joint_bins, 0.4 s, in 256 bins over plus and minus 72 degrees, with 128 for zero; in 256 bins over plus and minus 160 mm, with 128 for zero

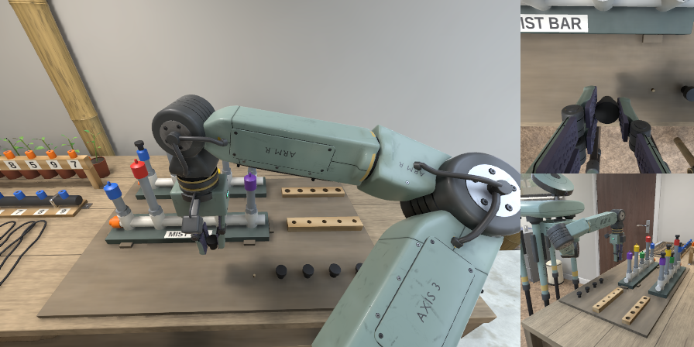R joints 54 111 -61 128 -56 98 -99, 521 98 123, 0 -1 -100, 3 -100 1, 22. Torso joints 599. Base. Head 0 35. Camera 244 0 485, 82 0 -58, 0 -100 0

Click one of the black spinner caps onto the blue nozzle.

91 135 123 101 127 135 140 25 129 128 128 128 128 128
